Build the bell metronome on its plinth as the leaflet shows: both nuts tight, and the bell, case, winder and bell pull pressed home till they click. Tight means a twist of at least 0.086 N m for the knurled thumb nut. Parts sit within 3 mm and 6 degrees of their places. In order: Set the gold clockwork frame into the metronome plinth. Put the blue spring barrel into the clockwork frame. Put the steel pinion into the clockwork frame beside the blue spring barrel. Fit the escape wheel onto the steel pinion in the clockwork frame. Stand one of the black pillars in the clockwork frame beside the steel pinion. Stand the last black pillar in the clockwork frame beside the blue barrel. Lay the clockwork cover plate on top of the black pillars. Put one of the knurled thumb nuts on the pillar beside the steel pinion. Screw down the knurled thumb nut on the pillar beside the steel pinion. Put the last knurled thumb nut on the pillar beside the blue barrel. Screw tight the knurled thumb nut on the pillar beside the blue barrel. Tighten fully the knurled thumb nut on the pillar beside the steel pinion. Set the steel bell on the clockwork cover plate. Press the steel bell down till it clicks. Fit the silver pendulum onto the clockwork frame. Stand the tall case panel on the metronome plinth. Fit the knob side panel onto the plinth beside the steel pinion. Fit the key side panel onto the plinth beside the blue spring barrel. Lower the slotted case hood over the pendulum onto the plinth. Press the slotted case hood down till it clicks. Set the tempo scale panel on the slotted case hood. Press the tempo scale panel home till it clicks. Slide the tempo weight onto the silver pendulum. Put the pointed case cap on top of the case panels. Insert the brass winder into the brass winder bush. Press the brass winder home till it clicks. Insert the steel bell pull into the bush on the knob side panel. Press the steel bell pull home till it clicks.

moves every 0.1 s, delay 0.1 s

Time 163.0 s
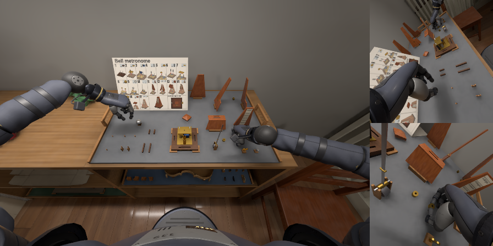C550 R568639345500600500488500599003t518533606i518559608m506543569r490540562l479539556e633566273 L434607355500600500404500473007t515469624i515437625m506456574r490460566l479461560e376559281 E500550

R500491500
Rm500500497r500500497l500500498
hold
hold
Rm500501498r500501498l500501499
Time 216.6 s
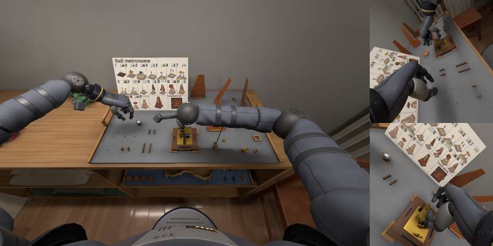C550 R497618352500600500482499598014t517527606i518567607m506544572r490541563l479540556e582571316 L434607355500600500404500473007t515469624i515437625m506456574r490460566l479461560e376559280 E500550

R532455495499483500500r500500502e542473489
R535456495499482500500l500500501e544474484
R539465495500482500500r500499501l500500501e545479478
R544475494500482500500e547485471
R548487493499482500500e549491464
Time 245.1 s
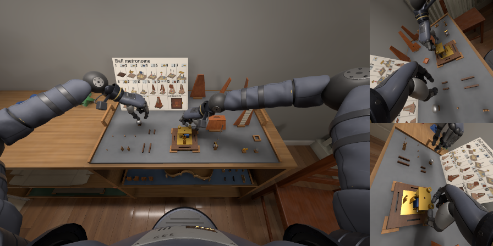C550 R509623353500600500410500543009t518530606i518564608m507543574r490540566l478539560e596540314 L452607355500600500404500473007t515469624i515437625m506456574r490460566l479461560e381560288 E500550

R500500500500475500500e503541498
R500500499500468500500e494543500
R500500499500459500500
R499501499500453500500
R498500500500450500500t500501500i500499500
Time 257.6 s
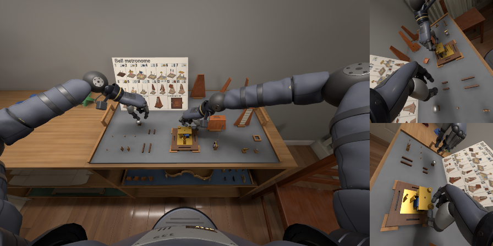C550 R508624353500600500407500538010t518529606i518564607m506544574r490540566l479539560e594536314 L452607355500600500404500473007t515469624i515437625m506456574r490460566l479461560e381560288 E500550

R500500500499477500500e507539497
R500500500500471500500i500501501e500544498
R499500500500462500500e486542503
R499501499500455500500
R499500499500451500500
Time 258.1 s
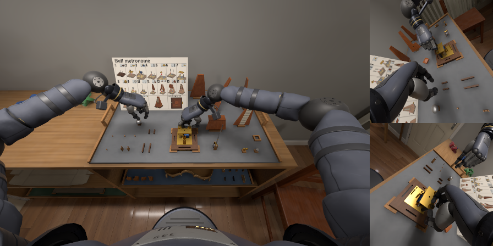C550 R508624353500600500403500474009t518529606i518564608m506544574r490540566l479539560e591561315 L452607355500600500404500473007t515469624i515437625m506456574r490460566l479461560e381560288 E500550

R498500499500449500500t499505500i500495500
R498500499500448500500e447499515
R499500499500452500500t500504500
R499499499500460499500t500500499i500500499
R499499499500478499500t501503497i501496497m500500498r500500498l500501498
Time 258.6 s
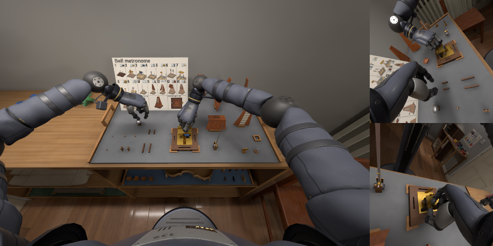C550 R508624352499600499457499410005t518532607i518561608m506543574r490540566l479539560e567563321 L452607355500600500404500473007t515469624i515437625m506456574r490460566l479461560e381560288 E500550

R500500500501504498500t500507496i501493496m500500497r500500497l501500497
R502500501501527498500m500500497e528498497
R502500501501541499500t500506497i501496498m500500497r500500497l501501497
R502500501501549500500t501506497i501495497m500500497r500500497l501501497
R502500501501552500500t502507497i501494497m500500497e552498485
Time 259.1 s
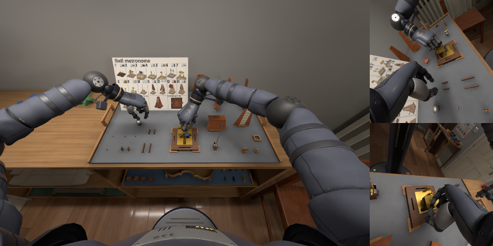C550 R507624353501600500427500432003t517533606i518559607m506544570r490540562l479540556e575562319 L452607355500600500404500473007t515469624i515437625m506456574r490460566l479461560e381560288 E500550

R502500500500551500500i501493497m500500497r500501497l500500498
R501500500500548500500t502509496i502491496m500500497l500500498e537485487
R501500500501544501500m500500497r500501497l500500498e526473492
R501500500501536501500e514463497
R501500500501530500500m500500497r500501498l500501498e503459500 Le500500500
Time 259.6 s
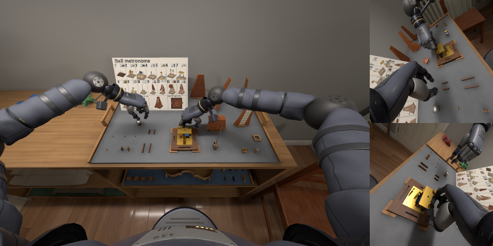C550 R508624353500600500401500511003t517534606i519559607m506544566r490541558l479540553e596557313 L452607355500600500404500473007t515469624i515437625m506456574r490460566l479461560e381561288 E500550

R501500500500527500500
R501500499500525500500e493470502
R501500499500525500500m500501499r500501499l500501499
R500500499500525500500
R500500499500525500500
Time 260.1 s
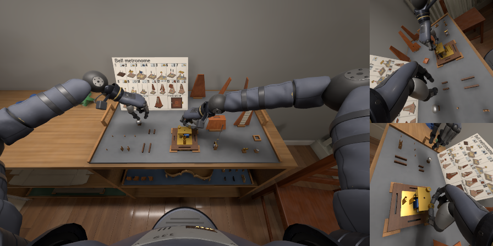C550 R509623353500600500420500560003t517534606i519559607m506544563r490542556l478542551e596539313 L452606355500600500404500473007t515469624i515437625m506456574r490460566l479461560e381560288 E500550

R500500499500527500500
R500500499500536500500
R500500499500546500500e486520508
R500500499500551500500
R500500499500552499500t503508496i500492496r499501500e464515514
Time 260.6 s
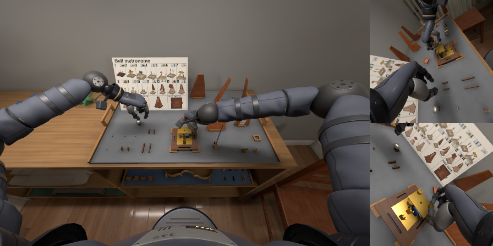C550 R509624353499600500469500595003t517534606i519559607m506545563r490542556l478542551e594547315 L452606355500600500404500473007t515469624i515437625m506456574r490460566l479461560e381560288 E500550

R500500499500552499500
R499500499500552499500e456513512
R499500499500552500500i501493497
R499500499499551500500t502506498i501495498
R499500499499544499500t501502499i501498499e466515503
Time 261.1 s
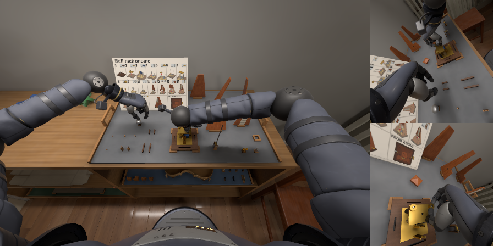C550 R509624352499600501559500581003t517533606i518559607m506545563r489543556l478542551e574555321 L452607355500600500404500473007t515469624i515437625m506456574r490460566l479461560e381560288 E500550

R499500499499534499500t500499500i500501500e473506502
R500500499499519499500t500498500i500502500
Rt500496500i499503499
Rt500497500
R500500499499501500500t500499500i499502500m500500501r500499501l500500501
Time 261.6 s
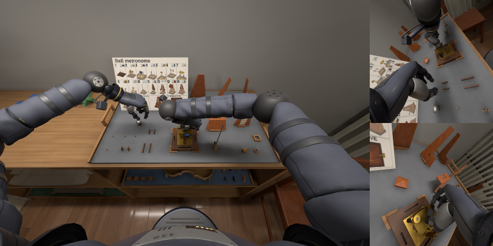C550 R509624352500600501586500551009t517530606i518562607m506545563r489543556l478542551e563559322 L452607355500600500404500473007t515469624i515437625m506456574r490460566l479461560e381560288 E500550

Rm500499506r500498503l500498504
Ri500501501m500498507r500499503l500499503
R500500500500497500500m500498507r500499506l501498505
R501500500500487500500m500500506l501500503e509493500
R501500500500475500500i500501500l501500503
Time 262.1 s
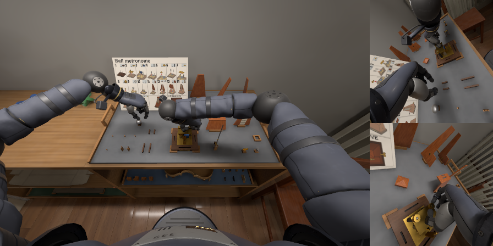C550 R509624351500600500584500554008t517530606i518563608m506542570r490541561l478540555e563559321 L452607355500600500404500473007t515469624i515437625m506456574r490460566l479461560e381560288 E500550

R501500500500462500500m500501503r500500502l500500502e526483499
R501500501500454500500r500500502
R501499501500450500500l500500502
R501499501500449501500r500500502l501500501e542486490
R500499501500449501500l501500501
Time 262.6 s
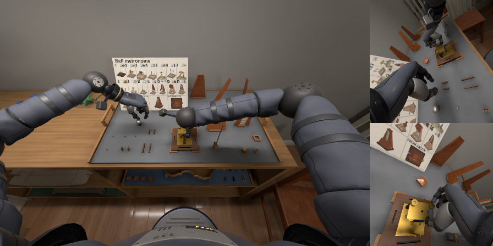C550 R509624352500600500513500599009t517530606i518564608m506543574r490541565l478540559e582550319 L452607355500600500404500473007t515469624i515437625m506456574r490460566l479461560e381560288 E500550

R500500501499449500500r500499501e537486487 Le500500500
R500500501499449500500l500499501
R500499502500451501500e523481489
R499499501500461502500
R499499501500472501500e497475499
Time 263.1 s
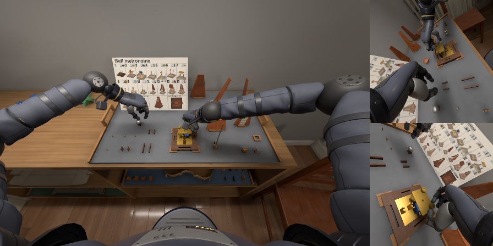C550 R509624352501600500432501574009t517530606i518565608m506543574r490540566l478539560e595541314 L452606355500600500404500473007t515469624i515437625m506456574r490460566l479461560e381560288 E500550

R499500500500477501500
R499499501500478500500
R500500502500479500500e495493501
R500499502500479500500e508517499
R500500500499479500500e514535498
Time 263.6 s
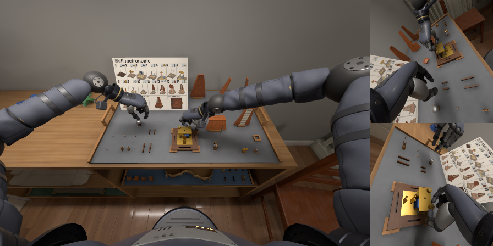C550 R509624353501600500410500545009t517530606i518564607m506543574r490540566l478539560e592533314 L452607355500600500404500473007t515469624i515437625m506456574r490460566l479461560e382560288 E500550

R500500499499478500500e513541497
R500500499500477500500e506540498
R499500500500471500500e500544498
R499501500500462500500e486542503
R499502499500455500500
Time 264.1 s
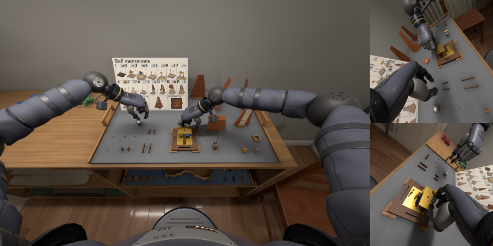C550 R508624353501600500400501499009t517530606i518564607m506543574r490540566l478539560e596554314 L452607355500600500404500473007t515469624i515437625m506456574r490460566l479461560e381560288 E500550

R499500500500451501500
R498500499500449500500t500505500i500495500
R498499499500448500500e448499514
R499499499500452499500t500504500
R499499499500460499500t500501499i500500499l501500499
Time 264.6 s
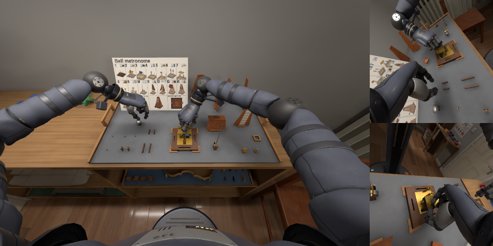C550 R508624352499600500439499421005t518533607i518561608m506543574r490540566l478539560e576563319 L452607355500600500404500473007t515469624i515437625m506456574r490460566l479461560e381560288 E500550

R499500499501478499500t501504497i501497498m500500498r500500497l501501498
R499500500501504499500t500508495i501494496m500500497l501500497
R500500500501526498500t500509495i501494496m500500497l501500497e527499496
R501500500501542499500t500511495i501493497m500500497r500500497l501500497
R501499501501549499500m500500497e550499489
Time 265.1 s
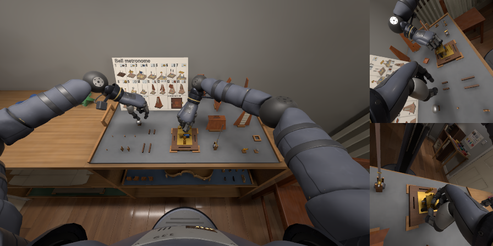C550 R507624352500600500441500420003t517533606i518559606m507543571r490540563l479539557e570563320 L452607355500600500404500473007t515469624i515437625m506456574r490460566l479461560e381560288 E500550

R501499501500552499500m500500497r500500497l500500498
R501500500500552500500m500500497r500501497l500500498e545490486
R501500500501551500500t502510495m500500497l500500498
R501500500501546500500m500500497r500501497l500501498e525465493
R500500499501536501500e511454499
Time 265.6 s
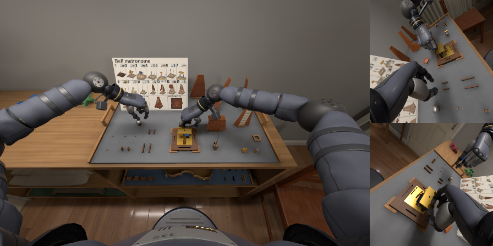C550 R508624353501600499400501499003t517534606i518559606m507544566r490541559l479539553e594560314 L452607355500600500404500473007t515469624i515437625m506456574r490460566l479461560e381560288 E500550

R500500499501528500500m500501498r500501498l500501498e499455502
R500500499500525500500e493460502
R500500499500524500500e493469501
R501500499500524500500m500501499r500501499l500501499
R500500498500523500500
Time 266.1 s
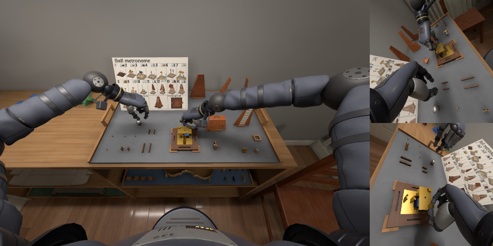C550 R509624353500600499414501552003t518534606i518559607m507545564r490542557l478541551e594537314 L452606355500600500404500473007t515469624i515437625m506456574r490460566l479461560e381560288 E500550

R500500498500523500500
R500500499500524500500
R500500498500532500500
R500500498501543499500
R500500498501550499500e478518511
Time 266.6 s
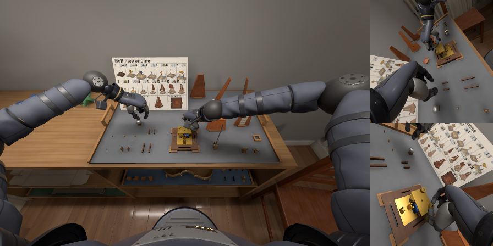C550 R509624352500600499447501585004t518534606i518560607m507545563r490542556l478541551e595542314 L452606355500600500404500473007t515469624i515437625m506456574r490460566l479461560e381560288 E500550

R500500498501551500500
R499500499500551500500e463513513
R499500499500551500500
R499500499500552499500e457513510
R499500499500552499500t501508496r500501500
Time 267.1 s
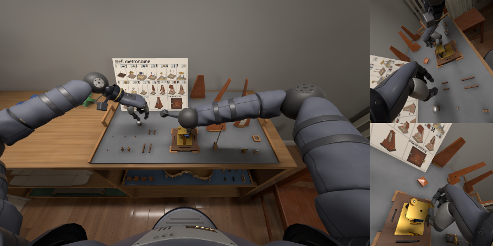C550 R509625352499600500538501593004t518534606i518560607m507545563r490542556l478541551e579552320 L452607355500600500404500473007t515469624i515437625m506456574r490460566l479461560e381561288 E500550

R499500499500545499500t501504498i501497498
R499499499500537499500t500499500i500501500r500499500e471511502
R499499499500523500500t500498500i500502500r500499500
R500499499500510500500t500497500i499503500
hold
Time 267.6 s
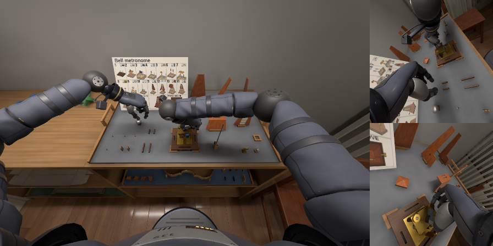C550 R509623351499600500586500551007t518532606i518562607m507545563r490542556l478541550e563558322 L452606355500600500404500473007t515469624i515437625m506456574r490460566l479461560e381560288 E500550

Rt500498500
R500500500m500499504r500500503l501498502
Ri500501501m500500506r500499504l501498505
Rm500500506r500497505l500499504
R500500501m500500506r500499506l500499506
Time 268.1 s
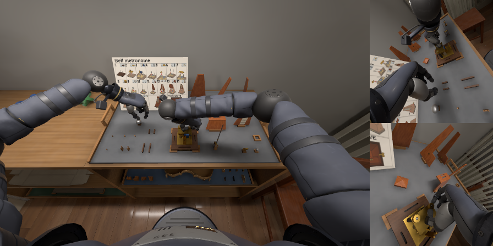C550 R509623351500600500586500551009t518530606i518563607m507545568r490541559l479539554e563558322 L452606355500600500404500473007t515469624i515437625m506456574r490460566l479461560e381560288 E500550

Rm500499505
Rm500499504r500501503l501500504
Rr500500502l501500502
hold
R500500500500496500500
R501500500500484500500
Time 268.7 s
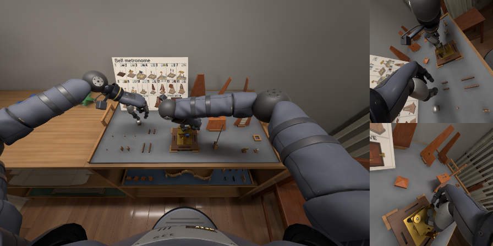C550 R509623352500600500586500551009t518530606i518564608m507544574r490540565l479539559e563558322 L452606355500600500404500473007t515469624i515437625m506456574r490460566l479461560e381560288 E500550

R501500501500471500500
R501499501500458500500e529483498
R501500501500451500500
R501500501500448500500
R501500501500447501500e543485489
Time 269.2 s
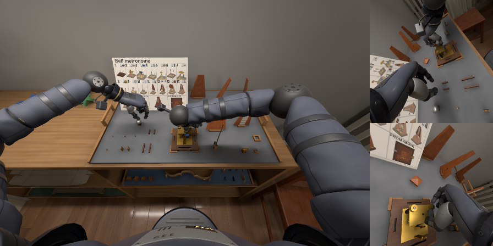C550 R509624352500600500544500590009t518530606i518564608m507544574r490540565l479539559e575552321 L452607355500600500404500473007t515469624i515437625m506456574r490460566l479461560e381560288 E500550

R500499501500446501500
R500499501500447501500e536485486
R500499501500450501500
R499500501499454501500
R499500501500463501500e502476497
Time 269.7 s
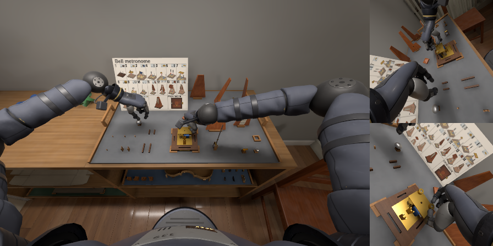C550 R509625352501600500451501587009t518530606i518564608m507544574r490540565l479539559e594545315 L452607355500600500404500473007t515469624i515437625m506456574r490460566l479461560e381561288 E500550

R499499501500473501500
R499499500500478500500
R499499500500479500500e495491501
R499499499500478500500i500498499e504513500
R499500499500476500500e513534498
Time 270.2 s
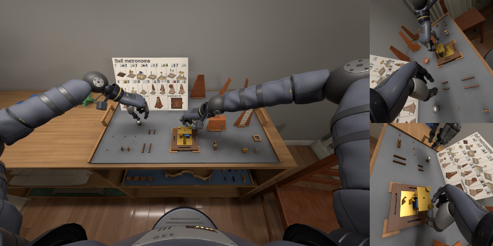C550 R509624353501600500414501550010t518530606i517566609m507544574r490540565l479539559e593535314 L452607355500600500404500473007t515469624i515437625m506456574r490460566l479461560e381560288 E500550

R499501497499473500500e513546497
R499501496499472500500i501497498e505548498
R498500495499469500500i501496498e497547499
R498501493499459500500e483538504
R498501491499452500500t500503500i501494498e470525510
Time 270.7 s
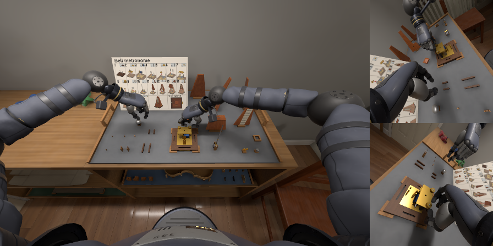C550 R508623354500600501400500505010t518530606i517566609m507544574r490540565l479539559e596555313 L452607355500600500404500473007t515469624i515437625m506456574r490460566l479461560e381560287 E500550

R499502490498455499500t500505498i501494497l500500499e466513511
R500499497500466500500t501512495i502490495m500500497r500500498l500500498e470505510
R500500499499481500500t502518491i503486492r500500497l500500497
Rt502518491i503486493m500500497
Rm500500497r500500497l501501497
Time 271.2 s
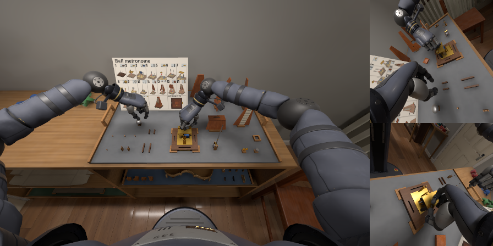C550 R508624353499600500418499443003t518534606i519560606m507544571r490540564l479539558e582562318 L452607355500600500404500473007t515469624i515437625m506456574r490460566l479461560e381560288 E500550

R500501498500500499500t502517490i502485492m500500497r500500497
Rt502518489i504484491m500500497l501501498
R500501499500505499500m500500497r500500497l500500498
R501502500500525499500
R501502500500543499500m500500497r499501497l500500498
